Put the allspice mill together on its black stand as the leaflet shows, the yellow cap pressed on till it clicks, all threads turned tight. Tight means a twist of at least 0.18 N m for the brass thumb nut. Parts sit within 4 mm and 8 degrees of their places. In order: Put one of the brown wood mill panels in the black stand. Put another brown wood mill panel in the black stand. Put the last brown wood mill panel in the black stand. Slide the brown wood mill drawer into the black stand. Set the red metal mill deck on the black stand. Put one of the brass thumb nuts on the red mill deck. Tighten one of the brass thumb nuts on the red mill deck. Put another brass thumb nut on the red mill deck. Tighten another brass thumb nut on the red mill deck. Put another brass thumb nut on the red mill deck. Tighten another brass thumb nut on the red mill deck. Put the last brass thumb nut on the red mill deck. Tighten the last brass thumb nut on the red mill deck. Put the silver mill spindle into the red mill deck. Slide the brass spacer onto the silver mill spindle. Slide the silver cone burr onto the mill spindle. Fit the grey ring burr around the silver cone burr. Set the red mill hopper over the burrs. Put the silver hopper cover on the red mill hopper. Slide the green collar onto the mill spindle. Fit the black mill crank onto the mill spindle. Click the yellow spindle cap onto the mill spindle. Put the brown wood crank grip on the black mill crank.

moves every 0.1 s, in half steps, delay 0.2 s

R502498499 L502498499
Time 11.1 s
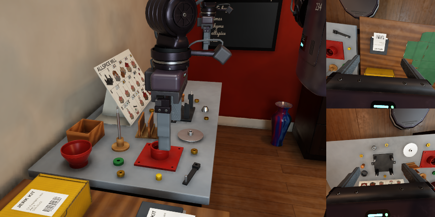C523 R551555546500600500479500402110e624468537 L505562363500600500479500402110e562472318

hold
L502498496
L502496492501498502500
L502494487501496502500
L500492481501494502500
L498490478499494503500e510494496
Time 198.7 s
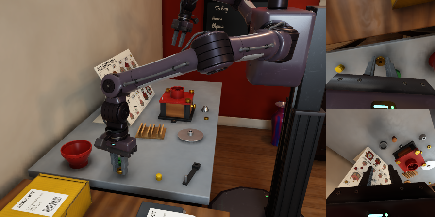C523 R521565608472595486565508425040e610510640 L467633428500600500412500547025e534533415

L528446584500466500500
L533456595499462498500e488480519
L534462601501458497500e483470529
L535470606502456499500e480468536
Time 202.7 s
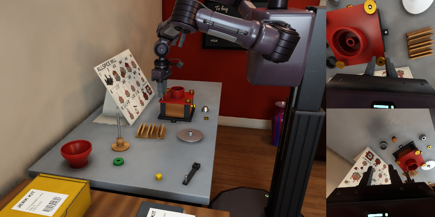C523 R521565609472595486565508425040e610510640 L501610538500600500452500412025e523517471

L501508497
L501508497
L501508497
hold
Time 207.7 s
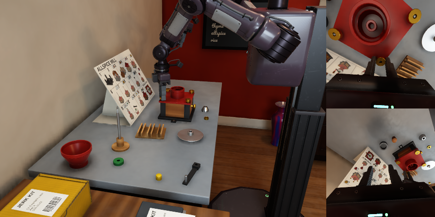C523 R521565609472595486565508425040e610510640 L502613539501600500526500403024e530502479

L501498497500500500509
hold
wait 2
L503500498501468502500
L502500496498420501500
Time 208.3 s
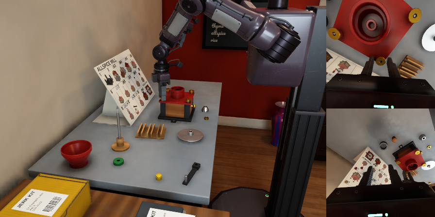C523 R521565609472595486565508425040e610510640 L501613538501600500526500403034e530502479

L501502494500394500500
L501500497500386500500
L501500497500384500500
L503500498500386500500
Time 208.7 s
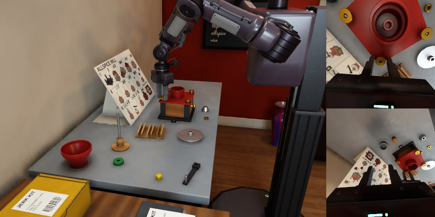C523 R521565609472595486565508425040e610510640 L501613538500600500569500427033e528506477

L503498498500386500500
L502498499499386498500
L502498499499386498500
L502500496498386501500
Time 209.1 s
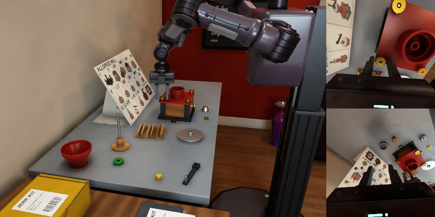C523 R521565609472595486565508425040e610510640 L501613538501600500600499506033e524513473

L502500496498384501500e493524497
L502498499500384500500e498508501
L502498499500386500500e500502504
L503498498500386500500e499504503
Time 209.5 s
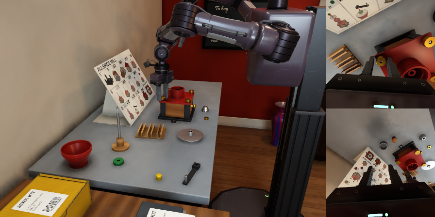C523 R521565609472595486565508425040e610510640 L501614538501600500559499580033e522520471

L502500496499386498500e501498506
L501500497499386498500e501502509
L502498499498384501500e500506507
L503498498498384501500e500502504
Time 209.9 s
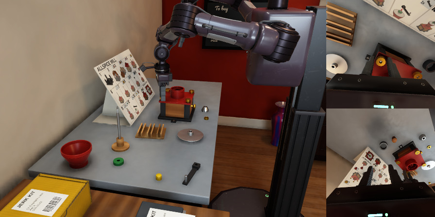C523 R521565609472595486565508425040e610510640 L501614538501600501466500594033e522520471

L503498498500386500500e500502504
L501498497500386500500e500500504
L501498497500384500500e499504503
L501500497500384500500e500502504
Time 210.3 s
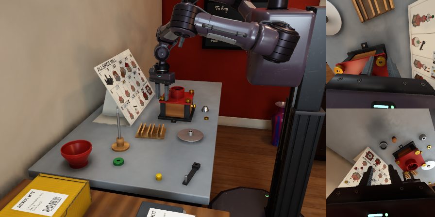C523 R521565609472595486565508425040e610510640 L501613538500600501406500535033e522520471

L502500496499384498500e501500506
L503498498499386498467e500502504
L503498498500416500500
L501498497500462500500
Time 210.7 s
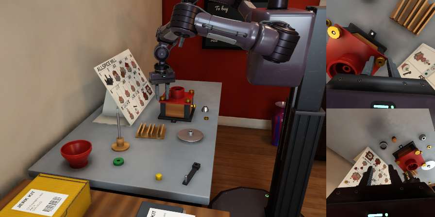C523 R521565609472595486565508425040e610510640 L501613538501600500413501450033e522520471

hold
L501498497
hold
hold
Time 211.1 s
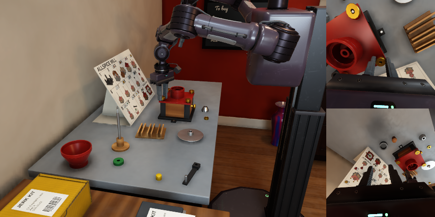C523 R521565609472595486565508425040e610510640 L502613538501600500430501429025e522521470

L501498497501530502500
L501498497501574502500
L501498497501602502500e509472515
L501498497501610502500
L501498497501612502500
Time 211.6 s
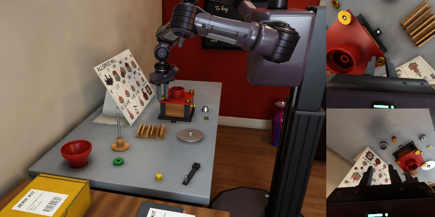C523 R521565609472595486565508425040e610510640 L501613538501600501414501449025e522519471

L501500497501612502500e512472516
L501500497501610502500
L501500497501610502500
L502500496501612502500e517470520
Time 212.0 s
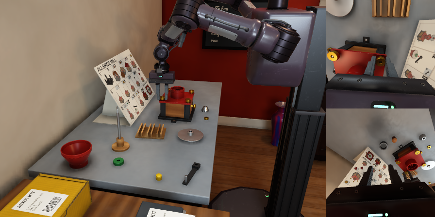C523 R521565609472595486565508425040e610510640 L501614538501600500405501530025e524512473

L502500496501612502500e513478518
L502500496501610502500
L502500496503610501500e501498506
L502500496503610501500e496510500
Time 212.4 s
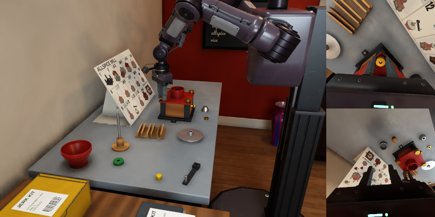C523 R521565609472595486565508425040e610510640 L501614539501600500459500591025e528506477

L502500496503612501500e496510500
L502500496502612499500e500502504
L502500496502610499500e500502504
L501500494502590499500e498506501
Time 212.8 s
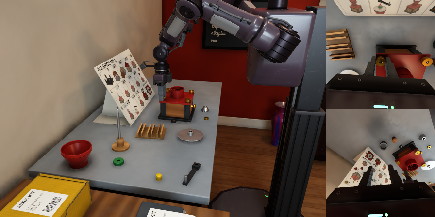C523 R521565609472595486565508425040e610510640 L501614539501600500551500586025e528505477

L501500494502562499500e494510499
L501500494502544499500
L501500494500536500500
L501500494500536500500e501502506
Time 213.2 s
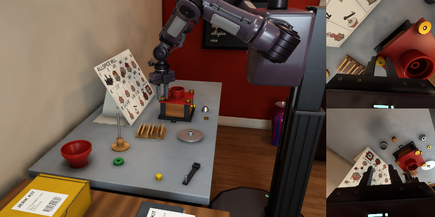C523 R521565609472595486565508425040e610510640 L501614539501600500590499543025e528505477

L501500494500536500500e496510500
L501500494500554500500e496510500
L501500494500586500500e500502504
L501500494500604500500e500502504
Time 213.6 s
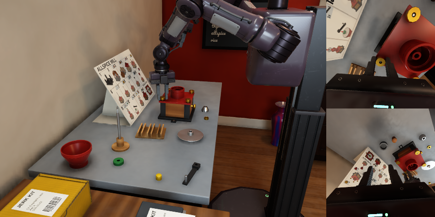C523 R521565609472595486565508425040e610510640 L501614539501600500598499519025e528505477

L501500494500610500500e498506501
L501500494502610499500e499504503
L501500494502610499500e500500504
L500500496501612502500
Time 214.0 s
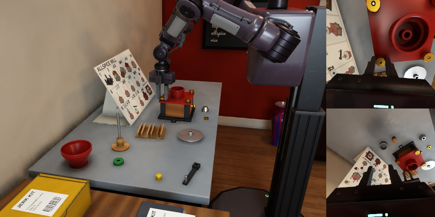C523 R521565609472595486565508425040e610510640 L502614539501600500586499449025e528506477

L500500496501612502500
L500500496501582502500
L500500496501536502500
hold
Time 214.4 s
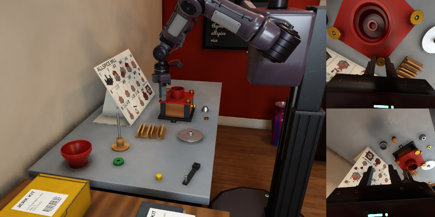C523 R521565609472595486565508425040e610510640 L502614539501600500511500401025e531502480

hold
L501498497500500500500
hold
hold
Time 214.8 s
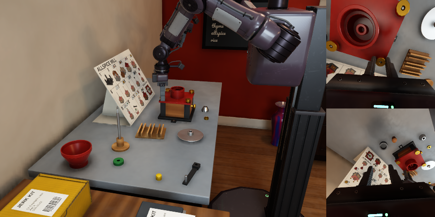C523 R521565609472595486565508425040e610510640 L502614539501600500502500400025e531501480

hold
L501498497500500500500
hold
hold
hold
L501498497500500500510
L501498497500500500508
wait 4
